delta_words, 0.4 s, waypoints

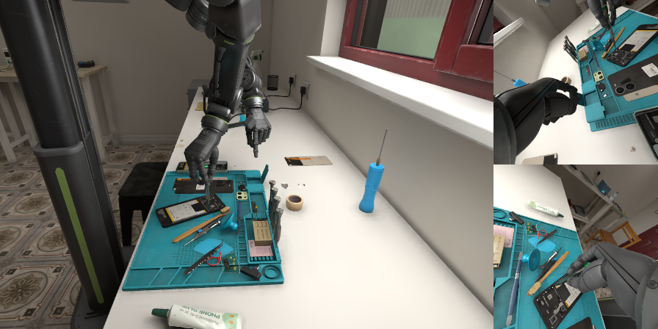R -87 330 566, 3 100 -1, -59 1 -81, 3, tips 12 31 104, 20 45 106, 5 47 105, -8 35 52, -18 34 47. L 26 338 781, -6 100 -1, -38 -1 92, 0, tips 28 -65 79, 24 -89 104, 5 -33 54, -8 -32 49, -18 -31 46. Base. Camera 1180, 1 45 89, 100 -2 0

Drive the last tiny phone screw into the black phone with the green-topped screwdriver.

R right 2 down 1 away 5 tipaway 1 tipleft 2 close 3t500503499i500498499m500499500r500500500l500500500 L right 0 tipaway 0t500500500i500497498m500500500r500500500l500500500 B500500500
